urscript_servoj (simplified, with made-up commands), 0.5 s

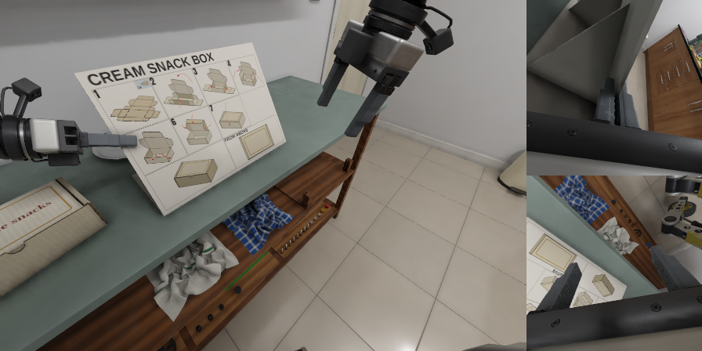R joints 131 58 -109 104 -58 87 -48, 417 -224 212, 9 26 -96, -99 -4 -10, 90. L joints 75 63 -74 97 -41 45 -28, 516 158 150, 31 -88 -35, -73 -46 50, 3. Torso joints 346. Base. Camera 121 -20 366, 72 -17 -67, -23 -97 0
right: servoj([2.2907, 1.0051, -1.9036, 1.8100, -1.0167, 1.5104, -0.8339])
right: rq_move(47)
left: servoj([1.3164, 1.1034, -1.2874, 1.6900, -0.7196, 0.7787, -0.4941])
left: rq_move(248)
set_torso([0.346])
set_base([0.000, 0.000, 0.0000])

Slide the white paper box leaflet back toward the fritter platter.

left: servoj([1.2905, 1.1793, -1.2630, 1.7236, -0.6839, 0.8087, -0.5304])
left: rq_move(190)
set_base([0.000, 0.000, -0.0002])
